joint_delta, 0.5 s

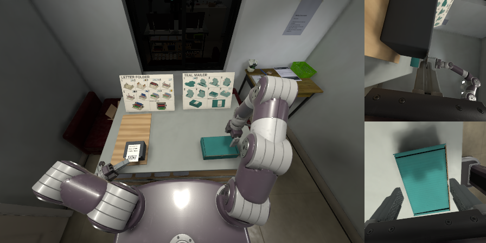R joints 18 36 15 106 -3 24 -108, 415 -309 162, -2 -2 -100, -100 -4 2, 94. L joints 68 72 52 45 -124 -95 -82, 314 321 85, 55 -84 -1, 1 -1 100, 0. Torso joints 847. Base. Camera 17 -1 865, 61 -2 -80, -4 -100 0

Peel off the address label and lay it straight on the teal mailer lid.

R500499500501500500500500 L498416534558501506494501 B500500500
